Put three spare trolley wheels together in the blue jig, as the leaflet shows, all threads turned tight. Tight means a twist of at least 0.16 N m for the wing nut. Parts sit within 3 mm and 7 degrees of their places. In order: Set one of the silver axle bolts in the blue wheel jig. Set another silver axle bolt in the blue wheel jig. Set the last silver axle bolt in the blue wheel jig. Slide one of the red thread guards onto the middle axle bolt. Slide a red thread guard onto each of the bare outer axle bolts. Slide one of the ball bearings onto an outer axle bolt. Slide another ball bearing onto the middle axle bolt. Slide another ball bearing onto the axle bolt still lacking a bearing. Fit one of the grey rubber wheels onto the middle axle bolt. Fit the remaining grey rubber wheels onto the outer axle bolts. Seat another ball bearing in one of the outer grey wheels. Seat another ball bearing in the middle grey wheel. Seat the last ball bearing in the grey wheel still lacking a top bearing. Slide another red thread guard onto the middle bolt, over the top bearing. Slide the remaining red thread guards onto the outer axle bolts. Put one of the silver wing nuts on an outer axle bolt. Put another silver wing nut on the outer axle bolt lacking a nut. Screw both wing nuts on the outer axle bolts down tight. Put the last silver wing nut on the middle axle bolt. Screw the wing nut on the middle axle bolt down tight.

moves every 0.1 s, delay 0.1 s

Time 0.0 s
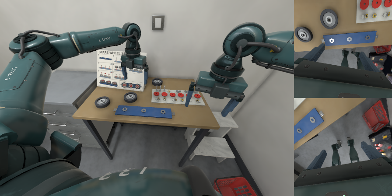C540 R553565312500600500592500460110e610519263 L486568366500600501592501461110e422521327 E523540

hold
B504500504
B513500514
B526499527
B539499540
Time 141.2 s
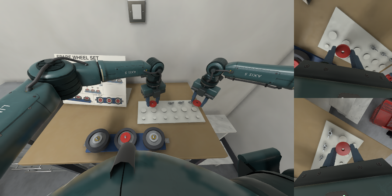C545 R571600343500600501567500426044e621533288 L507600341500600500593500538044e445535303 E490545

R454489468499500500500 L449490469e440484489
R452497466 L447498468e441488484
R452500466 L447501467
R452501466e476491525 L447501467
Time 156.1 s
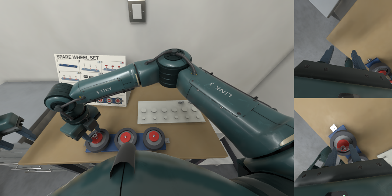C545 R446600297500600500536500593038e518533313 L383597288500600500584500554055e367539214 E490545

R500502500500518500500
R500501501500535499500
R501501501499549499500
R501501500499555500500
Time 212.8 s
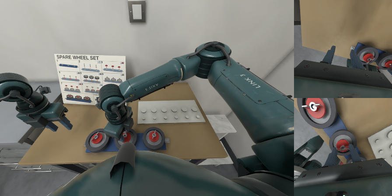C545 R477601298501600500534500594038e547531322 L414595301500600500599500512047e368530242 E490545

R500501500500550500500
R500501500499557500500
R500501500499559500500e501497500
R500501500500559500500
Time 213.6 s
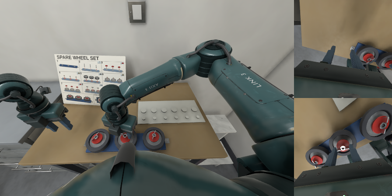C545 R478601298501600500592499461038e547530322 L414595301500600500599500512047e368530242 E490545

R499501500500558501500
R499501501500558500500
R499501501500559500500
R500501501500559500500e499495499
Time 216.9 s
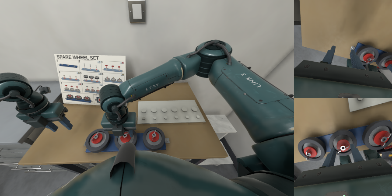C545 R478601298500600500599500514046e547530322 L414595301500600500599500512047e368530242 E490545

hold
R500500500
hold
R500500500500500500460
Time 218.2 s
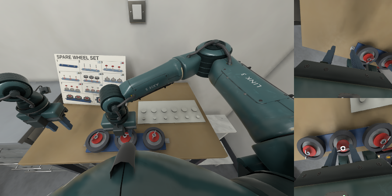C545 R478601298500600500600500497038e547530322 L414595301500600500599500512047e368530242 E490545

R500500500500559500500
R500500500500559500500
R499500500500560500500e498495499
R499500500499559500500
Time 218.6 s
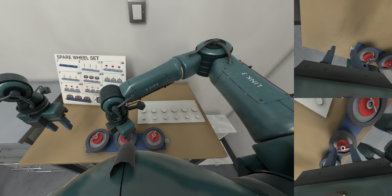C545 R478601298500600500560500420038e547529322 L414595301500600500599500512047e368530242 E490545

R499500500499559500500
R500500500500559500500
R500501500500559500500
R500501500500559500500e499494499
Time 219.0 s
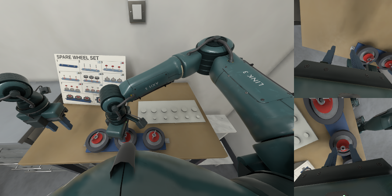C545 R478601298500600500475500403038e546528321 L414595301500600500599500512047e368530242 E490545

R500501500500560500500
R500501500500560499500
R500501500499546500500
R500501500499522500500
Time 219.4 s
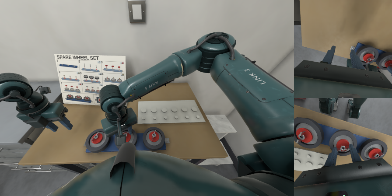C545 R478601298500600500410500457038e546525321 L414595301500600500599500512047e368530242 E490545

hold
hold
R500500500500500500510
R500500500500500500508
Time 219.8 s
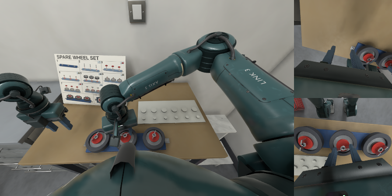C545 R478601298500600500406500467038e546525321 L414595301500600500599500512047e368530242 E490545

hold
hold
R500500500500496500500
R500500500500477500500
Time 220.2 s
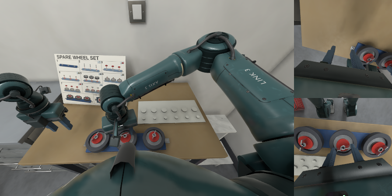C545 R478601298500600500406500466046e546525321 L414595301500600500599500512047e368530242 E490545

R500500500500457501500
R500500500500449501500
R500500500501448500500
R499500500501447500500e499500500
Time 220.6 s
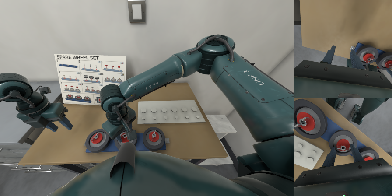C545 R478601298500600500443500418046e546527321 L414595301500600500599500512047e368530242 E490545

R499500500500446500500
R500500500500447500500
R500500500500447501500
R500500500500447501500
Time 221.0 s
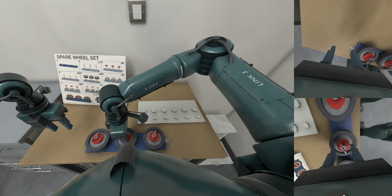C545 R477601298500600500521500402046e546528321 L414595301500600500599500512047e368530242 E490545

R501500500500447500500
R501500500500447500500
R500500500500447500500e500500500
R500500500500447501500
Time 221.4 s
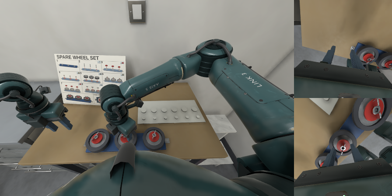C545 R478601298500600500585500447046e547530322 L414595301500600500599500512047e368530242 E490545

R499500500500447501500
R500500500501448500500
R500500500501451500500
R500500500500469500500
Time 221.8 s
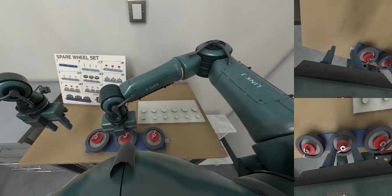C545 R478601298500600500597500523046e547530322 L414595301500600500599500512047e368530242 E490545

R500500501500489500500
hold
hold
R500500500500500500460
R500500500500500500460
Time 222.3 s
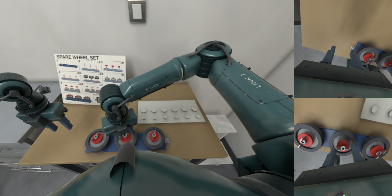C545 R477601298500600500591500541046e547531322 L414595301500600500599500512047e368530242 E490545

R500500500500500500460
R500500500500500500490
R500500500500504500490
R500500500500525500490
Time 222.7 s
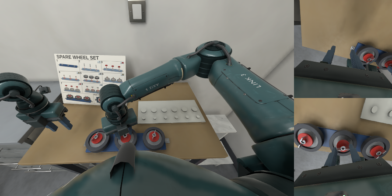C545 R477601298500600500591500541038e547531322 L414595301500600500599500512047e368530242 E490545

R500500500500548500500e498494499
R500500500500558500500
R500500500499559500500
R500500500499559500500
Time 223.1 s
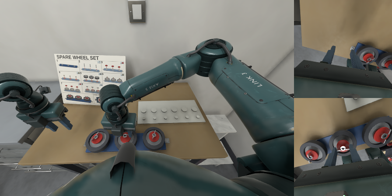C545 R478601298500600501599500483038e547529322 L414595301500600500599500512047e368530242 E490545

R499500500500559500500
R499500500500559500500
R499500500500559500500
R500501500500559500500e499495499
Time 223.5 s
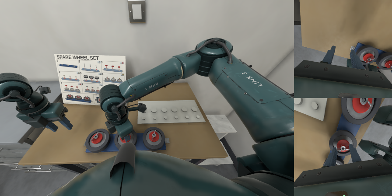C545 R478601298501600500548500412038e546529322 L414595301500600500599500512047e368530242 E490545

R500501500500559500500
R500501500500559500500
R500501500500560500500
R500501500500560500500
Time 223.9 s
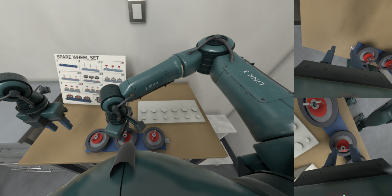C545 R478601298500600500462500407038e546527321 L414595301500600500599500512047e368530242 E490545

R500501500500555500500
R499501501500534500500e498495499
R499501501500512500500
R500501500500502500500
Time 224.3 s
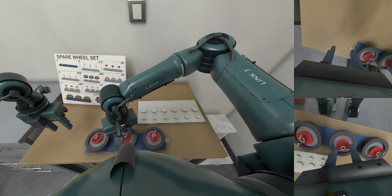C545 R478601298500600500409500457038e546525321 L414595301500600500599500512047e368530242 E490545

R500501500
R500501500500500500510
R500501500500500500508
hold
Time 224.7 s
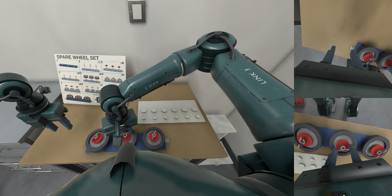C545 R478601298500600500409500460041e546525321 L414595301500600500599500512047e368530242 E490545

hold
R500499500500495500500
R500499500500475500500
R500500500500453500500
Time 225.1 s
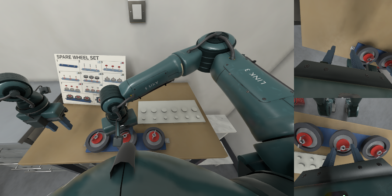C545 R478602298500600500410500457046e546525321 L414595301500600500599500512047e368530242 E490545

R500500500500443500500
R500500500500441501500
R500500500500441501500
R500500500500441500500
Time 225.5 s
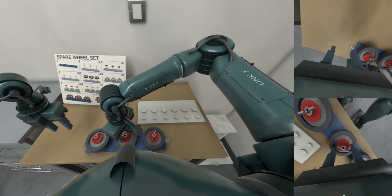C545 R478602298500600500467500406046e546527321 L414595301500600500599500512047e368530242 E490545

R500500501500440500500e500500500
R500500500500440501500
R500500500501441501500
R500500500501441500500
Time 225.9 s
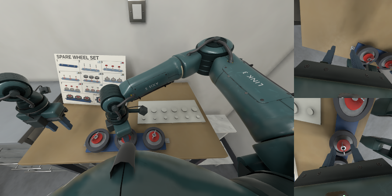C545 R478601298500600500554500416046e547528321 L414595301500600500599500512047e368530242 E490545

R500500500500441500500
R500500500500441500500
R500500500500441501500
R500500500500445501500e501499500
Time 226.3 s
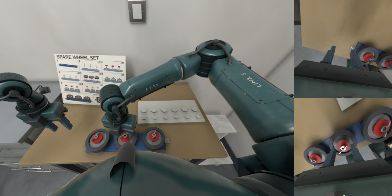C545 R478601298500600500599500489046e547530322 L414595301500600500599500512047e368530242 E490545

R500500501500465500500
hold
hold
R500500499500500500500
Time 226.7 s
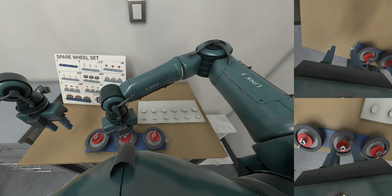C545 R478601298500600500591500541046e547530322 L414595301500600500599500512047e368530242 E490545

R500500499500500500460
R500500500500500500460
R500500500500500500460
hold
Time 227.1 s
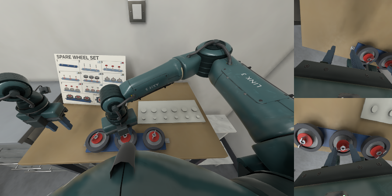C545 R478601298500600500591500541039e547530322 L414595301500600500599500512047e368530242 E490545

R500500500500504500500
R500500500500525500500
R500500500500547500500
R500500500500557500500
